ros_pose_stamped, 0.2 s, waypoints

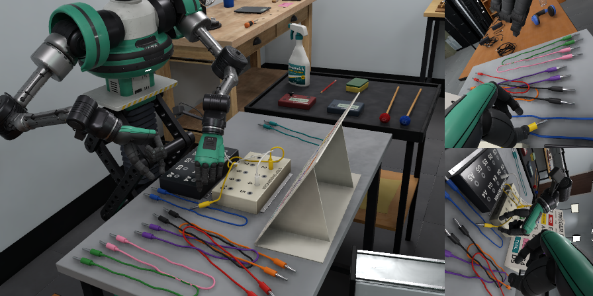R 457 -349 987, 57 -5 -82, 8 100 0, 8, tips 15 30 124, 16 63 125, 6 44 74, -10 40 66, -21 39 60. L 467 -208 884, -14 -9 -99, -56 83 0, 9, tips 15 -30 125, 16 -65 126, 6 -43 74, -9 -40 66, -21 -40 59. Base. Camera 1230 -990 1550, -58 67 -46, 78 63 -7
right_pose: {position: {x: 0.4573, y: -0.3493, z: 0.9875}, orientation: {x: 0.040, y: 0.954, z: -0.011, w: 0.297}}
right_gripper: {position: 0.0083}
right_thumb: {thumb_x: 0.0149, thumb_y: 0.0301, thumb_z: 0.1244}
right_index: {index_x: 0.0157, index_y: 0.0630, index_z: 0.1251}
right_middle: {middle_x: 0.0063, middle_y: 0.0437, middle_z: 0.0742}
right_ring: {ring_x: -0.0101, ring_y: 0.0400, ring_z: 0.0662}
right_little: {little_x: -0.0213, little_y: 0.0390, little_z: 0.0599}
left_pose: {position: {x: 0.4668, y: -0.2085, z: 0.8835}, orientation: {x: 0.291, y: -0.953, z: 0.023, w: 0.081}}
left_gripper: {position: 0.0093}
left_thumb: {thumb_x: 0.0148, thumb_y: -0.0298, thumb_z: 0.1247}
left_index: {index_x: 0.0155, index_y: -0.0647, index_z: 0.1261}
left_middle: {middle_x: 0.0064, middle_y: -0.0434, middle_z: 0.0744}
left_ring: {ring_x: -0.0094, ring_y: -0.0399, ring_z: 0.0660}
left_little: {little_x: -0.0209, little_y: -0.0395, little_z: 0.0593}
base: {forward: 0.0000, left: 0.0000, turn_left: 0.000}

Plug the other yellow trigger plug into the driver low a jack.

right_pose: {position: {x: 0.4573, y: -0.3492, z: 0.9877}, orientation: {x: 0.040, y: 0.954, z: -0.011, w: 0.297}}
right_gripper: {position: 0.0081}
right_thumb: {thumb_x: 0.0152, thumb_y: 0.0307, thumb_z: 0.1241}
right_index: {index_x: 0.0155, index_y: 0.0635, index_z: 0.1251}
right_middle: {middle_x: 0.0055, middle_y: 0.0437, middle_z: 0.0742}
right_ring: {ring_x: -0.0104, ring_y: 0.0402, ring_z: 0.0656}
right_little: {little_x: -0.0210, little_y: 0.0390, little_z: 0.0603}
left_pose: {position: {x: 0.4698, y: -0.2099, z: 0.8683}, orientation: {x: 0.311, y: -0.945, z: 0.034, w: 0.097}}
left_gripper: {position: 0.0091}
left_thumb: {thumb_x: 0.0148, thumb_y: -0.0304, thumb_z: 0.1249}
left_index: {index_x: 0.0154, index_y: -0.0645, index_z: 0.1260}
left_middle: {middle_x: 0.0064, middle_y: -0.0435, middle_z: 0.0745}
left_ring: {ring_x: -0.0095, ring_y: -0.0395, ring_z: 0.0659}
left_little: {little_x: -0.0207, little_y: -0.0395, little_z: 0.0594}
